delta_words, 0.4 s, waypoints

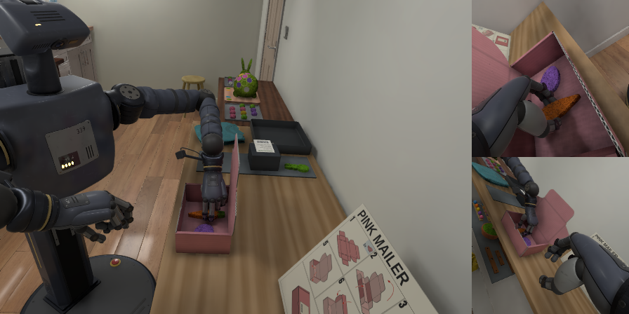R -219 444 442, 26 94 23, 71 -34 61, 34, tips 15 22 125, 24 71 126, 6 71 125, -10 40 66, -22 39 60. L -38 627 720, 0 100 0, -14 0 99, 28, tips 15 -24 124, 23 -66 125, 6 -67 125, -10 -43 56, -22 -42 51. Base. Camera 1428, 4 50 87, 100 -8 0

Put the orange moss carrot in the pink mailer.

R close 1t500500500i500501500m500501501r500500500l500500500 L down 2 tipaway 0 open 7t500505500i500495500m500495500r500500500l500500500
